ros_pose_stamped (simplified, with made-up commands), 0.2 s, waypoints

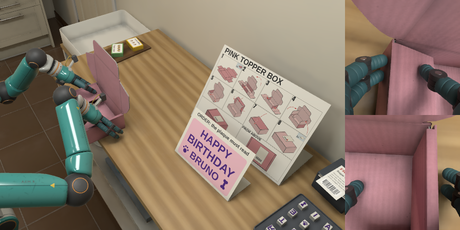R 577 -85 23, 53 -2 -85, 8 -99 7, 100, tips 0 -59 146, 12 58 147, -12 58 147. L 592 101 62, 63 -26 -73, 0 -94 34, 42, tips 0 30 145, 12 -27 146, -12 -31 147. Base. Camera 282 -934 912, 41 60 -69, 83 -56 0
right_pose: {position: {x: 0.5775, y: -0.0852, z: 0.0233}, orientation: {x: 0.959, y: 0.050, z: 0.277, w: 0.024}}
right_gripper: {position: 0.0998}
right_thumb: {thumb_x: 0.0000, thumb_y: -0.0591, thumb_z: 0.1456}
right_index: {index_x: 0.0115, index_y: 0.0578, index_z: 0.1465}
right_middle: {middle_x: -0.0115, middle_y: 0.0578, middle_z: 0.1469}
left_pose: {position: {x: 0.5924, y: 0.1014, z: 0.0623}, orientation: {x: 0.928, y: 0.056, z: 0.331, w: 0.162}}
left_gripper: {position: 0.0416}
left_thumb: {thumb_x: 0.0000, thumb_y: 0.0300, thumb_z: 0.1452}
left_index: {index_x: 0.0115, index_y: -0.0267, index_z: 0.1461}
left_middle: {middle_x: -0.0115, middle_y: -0.0308, middle_z: 0.1470}
base: {forward: 0.0000, left: 0.0000, turn_left: 0.000}

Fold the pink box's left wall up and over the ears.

right_pose: {position: {x: 0.5769, y: -0.0863, z: 0.0118}, orientation: {x: 0.960, y: 0.057, z: 0.269, w: 0.044}}
right_gripper: {position: 0.1018}
right_thumb: {thumb_x: 0.0000, thumb_y: -0.0609, thumb_z: 0.1457}
right_index: {index_x: 0.0115, index_y: 0.0574, index_z: 0.1463}
right_middle: {middle_x: -0.0115, middle_y: 0.0582, middle_z: 0.1469}
left_pose: {position: {x: 0.5967, y: 0.1002, z: 0.0551}, orientation: {x: 0.932, y: 0.038, z: 0.337, w: 0.128}}
left_gripper: {position: 0.0297}
left_thumb: {thumb_x: 0.0000, thumb_y: 0.0220, thumb_z: 0.1437}
left_index: {index_x: 0.0115, index_y: -0.0192, index_z: 0.1451}
left_middle: {middle_x: -0.0115, middle_y: -0.0163, middle_z: 0.1440}
base: {forward: 0.0000, left: 0.0001, turn_left: 0.000}
